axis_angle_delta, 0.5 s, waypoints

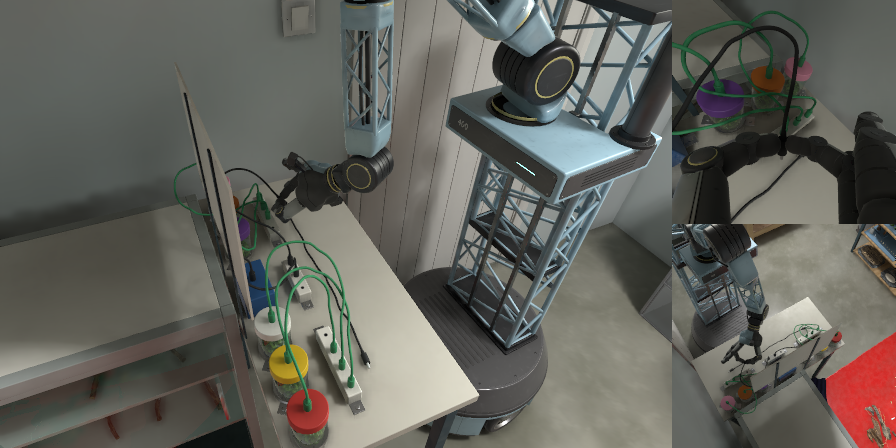R 609 -166 971, 46 -66 -60, -71 -67 20, 5, tips 0 -16 157, 30 101 174, 0 12 160, -30 96 176. Camera 910 665 1678, -36 -65 -67, -88 47 1

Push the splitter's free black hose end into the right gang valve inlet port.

position: 0.9 0.0 -1.8; rotation: -0.35 -0.81 0.47 28.1; gripper: 0.0; thumb: 0.0 1.5 -1.0; index: 0.0 0.6 -0.4; middle: 0.0 -2.4 -1.7; ring: 0.0 0.0 0.0
